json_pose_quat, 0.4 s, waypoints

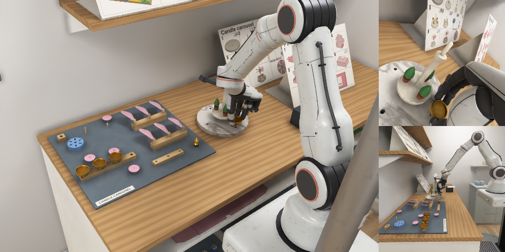R 595 -248 67, 1 -3 -100, 33 -94 3, 37, tips 22 37 176, 34 95 178, 9 96 178, -14 61 79, -31 59 72. Base. Camera -215 617 898, 63 -49 -60, -59 -80 4
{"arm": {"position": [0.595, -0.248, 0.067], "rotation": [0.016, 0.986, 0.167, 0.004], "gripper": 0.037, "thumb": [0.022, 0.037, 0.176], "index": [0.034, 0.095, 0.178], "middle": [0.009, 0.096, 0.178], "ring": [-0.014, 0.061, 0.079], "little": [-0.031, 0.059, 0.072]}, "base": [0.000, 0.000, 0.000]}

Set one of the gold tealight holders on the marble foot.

{"arm": {"position": [0.595, -0.248, 0.059], "rotation": [0.019, 0.986, 0.166, 0.011], "gripper": 0.022, "thumb": [0.022, 0.050, 0.174], "index": [0.033, 0.089, 0.177], "middle": [0.009, 0.090, 0.176], "little": [-0.030, 0.060, 0.072]}}
